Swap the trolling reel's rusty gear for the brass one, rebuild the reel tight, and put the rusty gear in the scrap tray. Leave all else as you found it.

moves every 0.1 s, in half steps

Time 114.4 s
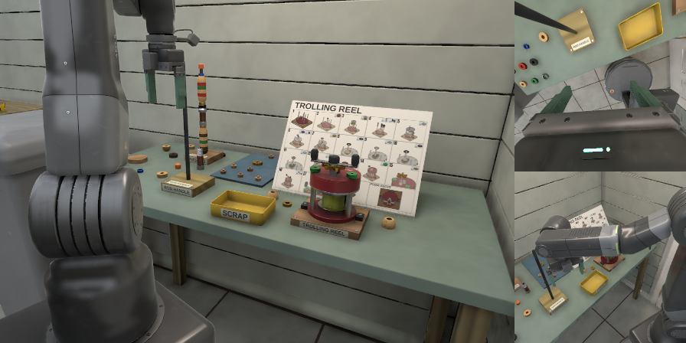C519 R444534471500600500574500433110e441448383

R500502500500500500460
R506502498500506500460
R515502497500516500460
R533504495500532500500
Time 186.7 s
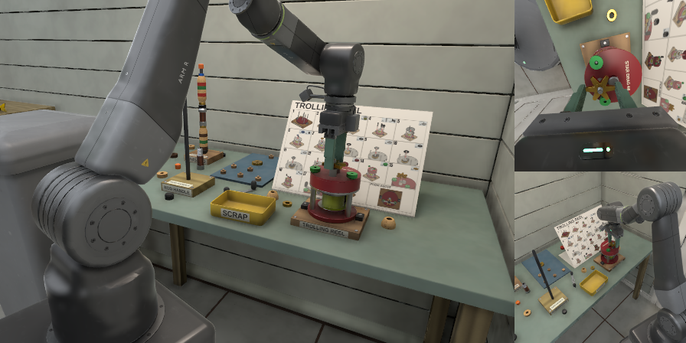C519 R546564450500600500544500590054e482461401

R500502500502382499500
R500502500502382499500
R500502500500382500500
R500502500500390500510
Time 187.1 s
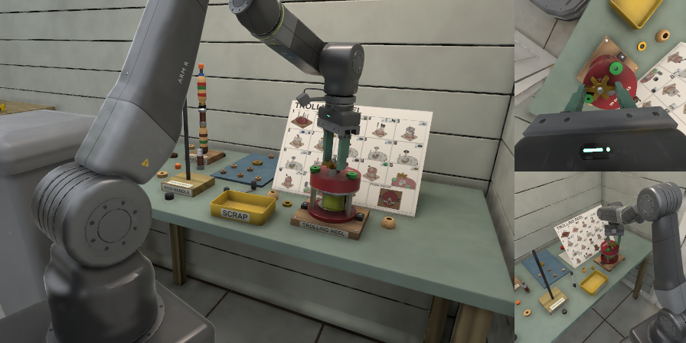C519 R546564450500600500468500595054e482460401

R500502500500432500500
R500502500502476499500
hold
R499500498
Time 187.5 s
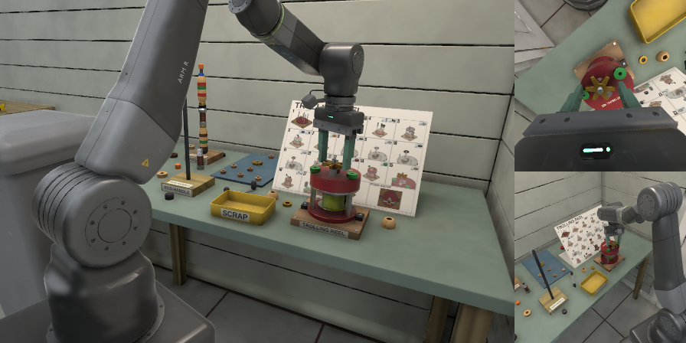C519 R546564450500600500441500581064e482460401

hold
hold
R499502498500550500500
R499500498500598500500
R497500499500616500500
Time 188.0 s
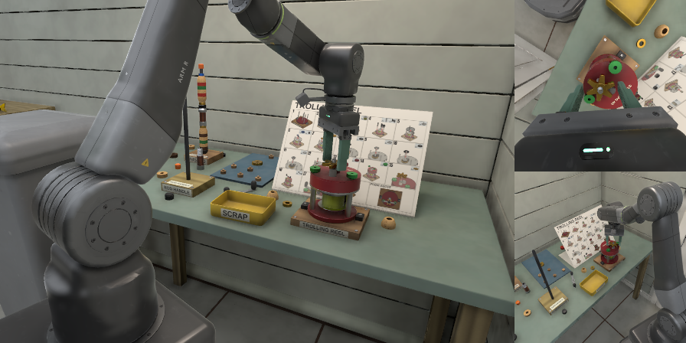C519 R546564450500600500484500599064e482460401

R498502501500618500500
R500502500500618500500
R499502498500618500500
R499500498500618500500
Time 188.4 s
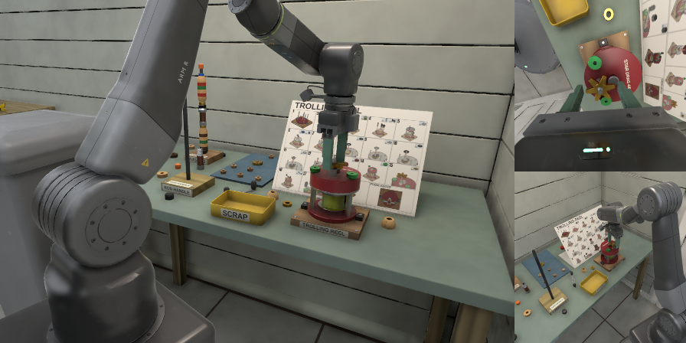C519 R546564450500600500567500575064e482460401

R499500498500618500500
R500502500500618500500
R499502498500618500500
R499502498500618500500
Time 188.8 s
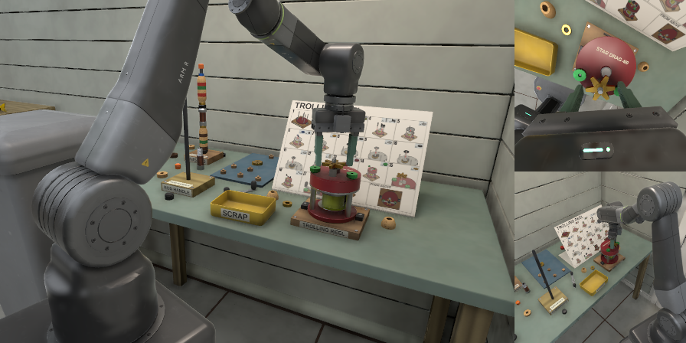C519 R546564450500600500600500495064e482460401

R499500498500618500500
R500502500502618499500
R500502500502618499500
R499502498500616500500
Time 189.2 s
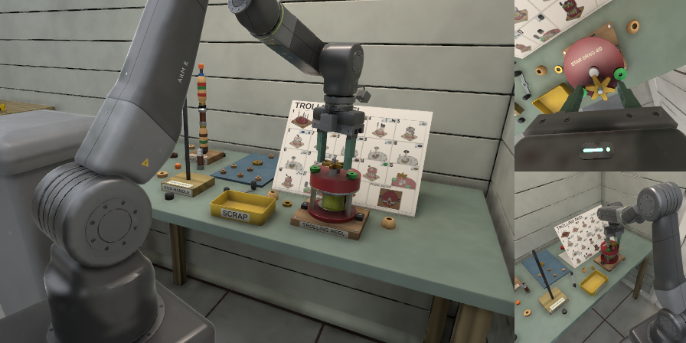C519 R546564450500600500559500420064e482460401

R499500498500616500500
R500500500500618500500
R498500501500618500500
R499502498502618499500
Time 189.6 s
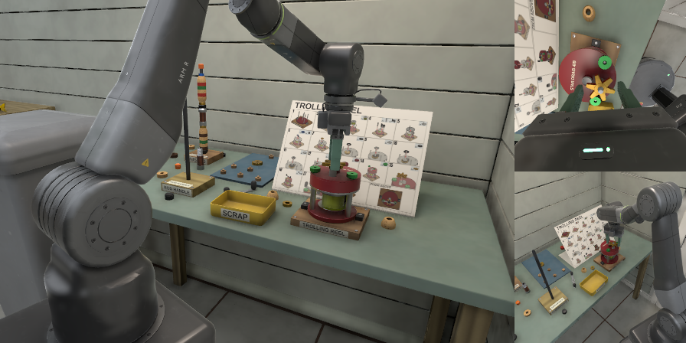C519 R546564450500600500475500403064e482460401

R499502498502618499500
R499502498500618500500
R500502500500618500500
R499502498502618499500
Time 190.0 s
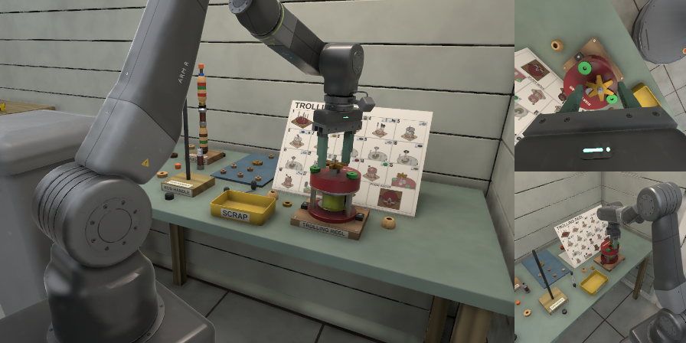C519 R546564450500600499414500448064e482460401

R499500498502618499500
R499500498500618500500
R500502500500610500460
R500502500500572500460
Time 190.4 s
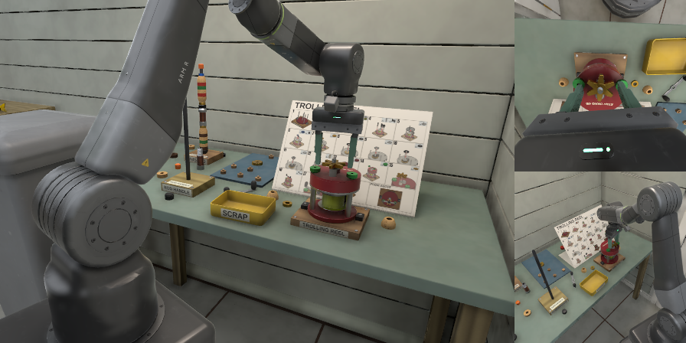C519 R546564450500600500408500538064e482460401

R497500499500530500460
R497500499500510500500
R499502498500498500460
R499502498500458500490
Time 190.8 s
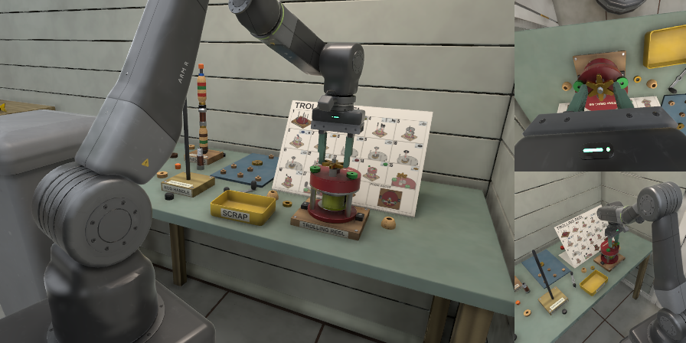C519 R546564450500600500408500540048e482460401

R499502498500416500490
R499502498500398500490
R499502498500394500500
R499502498500394500500
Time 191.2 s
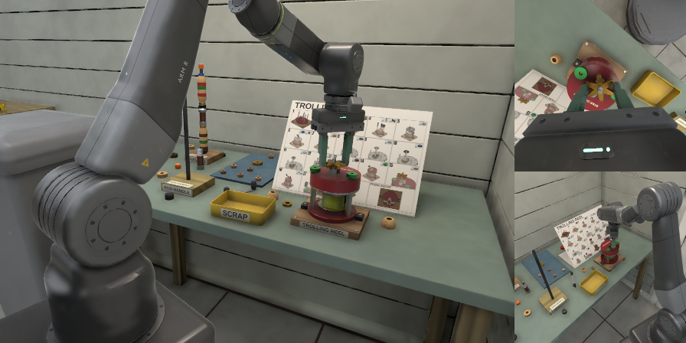C519 R546564450500600500403500476047e482460401

R499502498500394500500
R499502498500394500500
R499502498500394500500
R499502498500394500500
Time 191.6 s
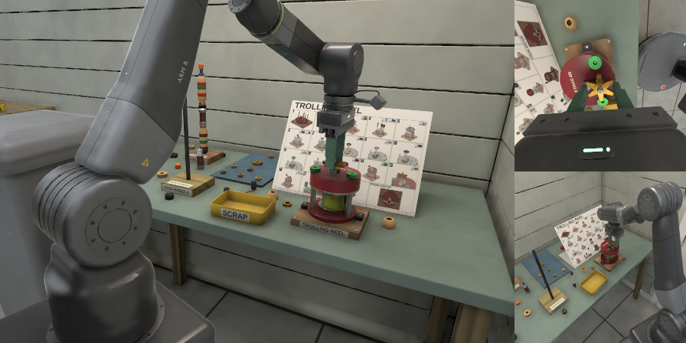C519 R546564450500600500459500409047e482460401

R499502498498392501500
R499502498498392501500
R499502498500394500500
R499500498500394500500
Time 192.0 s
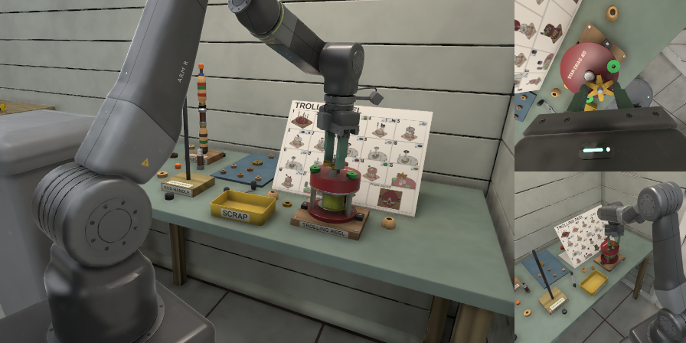C519 R546564450500600501537500407047e482460401

R499498498498394501500
R499496498499394498500
R499496498499400498500
R499496498500438500500
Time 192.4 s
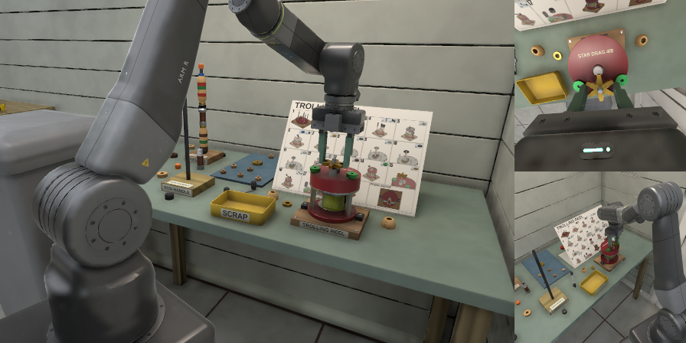C519 R546564450500600501590500456047e482460401

R499496498500478500500
hold
hold
R499496498499454498500
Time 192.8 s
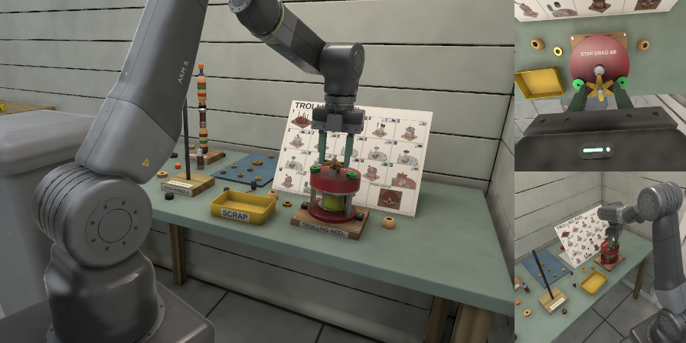C519 R546564450500600500593500464047e482460401

R499496498499408498500
R499496498499392498500
R499496498499392498500
R499496498499392498500
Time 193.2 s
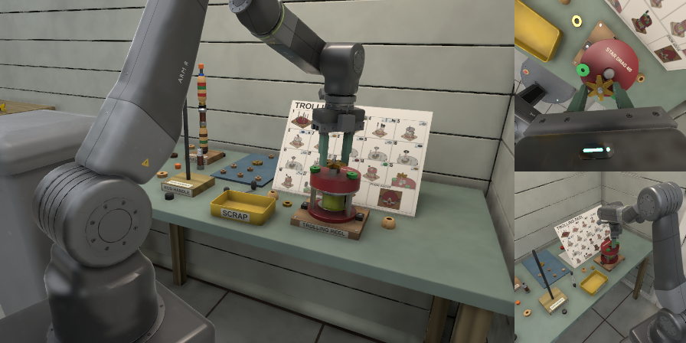C519 R546564450500600500591500542047e482460401

R499496498499390498500
R499496498499390498500
R499496498500390500500
R499496498500390500500
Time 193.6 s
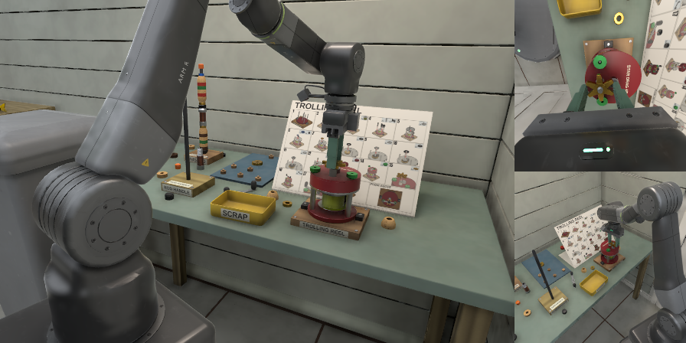C519 R546564450500600500531500595047e482460401

R499496498499392498500
R499496498500392500500
R499496498500398500500
R499496498500436500500
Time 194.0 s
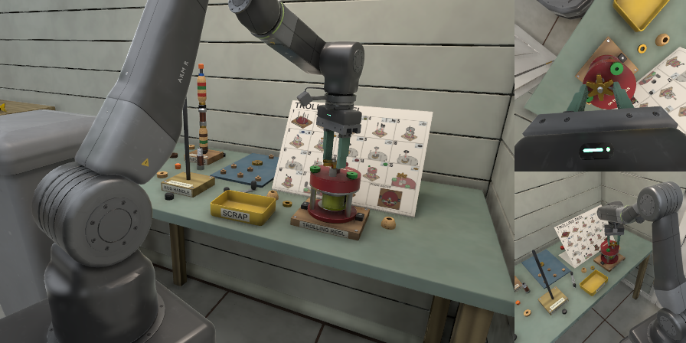C519 R546563450500600500457500590047e482460401

R497498499500476500500
hold
R500502500
R500500500
R499490498
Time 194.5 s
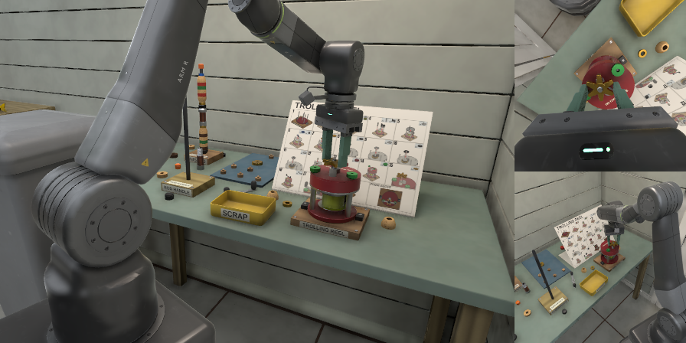C519 R546563450500600500453500588047e482460401

R499478498
R497464499500504500500
R494454502500506500500
R475444510500510500500
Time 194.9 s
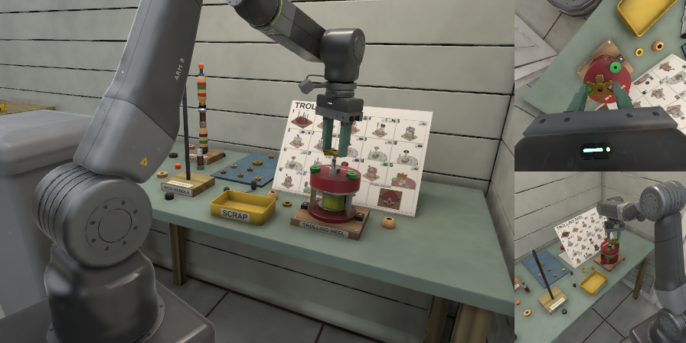C519 R546556450500600500455500589047e480458398

R453442520500518500500
R431452530500522500500
R417464534500520500500
R409478537500520500500
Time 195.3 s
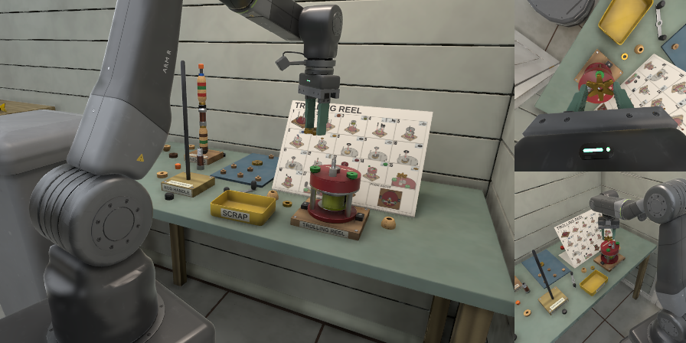C519 R532545456500600500468500595047e470454395

R405486538501520502500
R406492539501518502500
R406496539500518500500
R404500540500518500500
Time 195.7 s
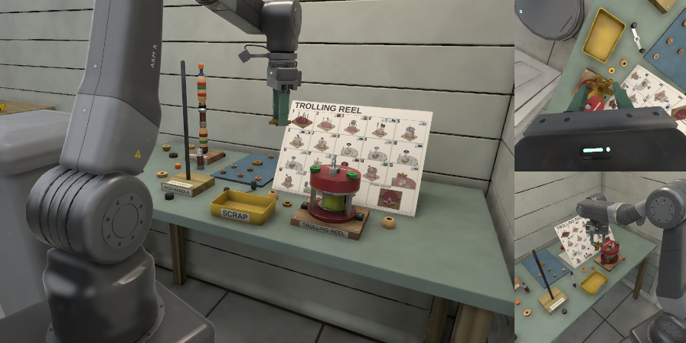C519 R511542465501600500482500598047e461452394

R404502540501518502500
R406506539501518502500
R408512538500518500500
R408524538500520500500
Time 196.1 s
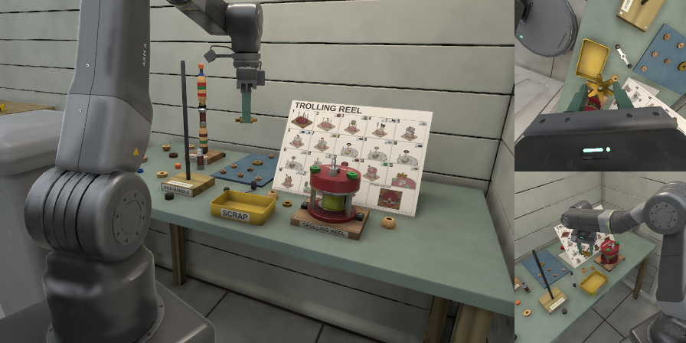C519 R491544473501600500496500600047e454452395

R412536538501522502500
R419550533501522502500
R428564529501524502500
R442576525501524502500
